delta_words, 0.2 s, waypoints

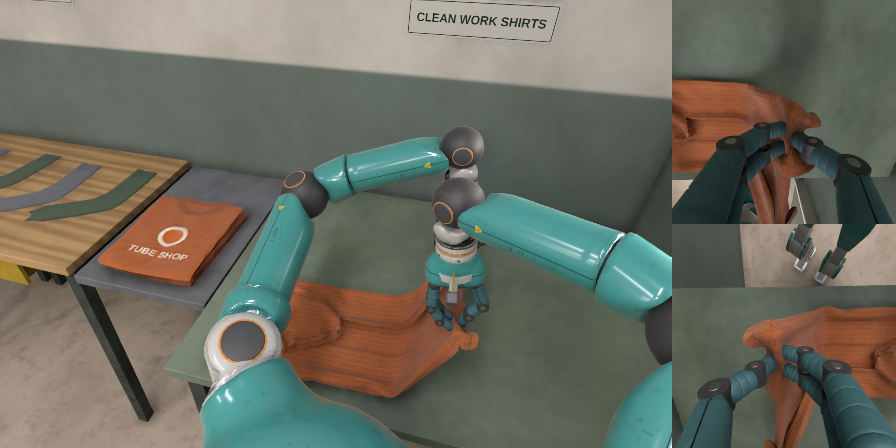R 199 573 494, 12 99 -3, -97 12 22, 2, tips 0 -15 145, 12 4 146, -12 4 146. L 243 574 665, 12 99 -3, 97 -12 -21, 2, tips 0 16 145, 12 -4 146, -12 -3 146. Base. Camera 787, 0 60 80, 100 0 0

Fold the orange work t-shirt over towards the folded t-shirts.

R left 14 up 10 away 3 tipaway 0 close 2t500531482i500476486m500475485 L left 14 up 10 away 3 tipright 1 close 2t500469482i500524486m500525485 B500500500
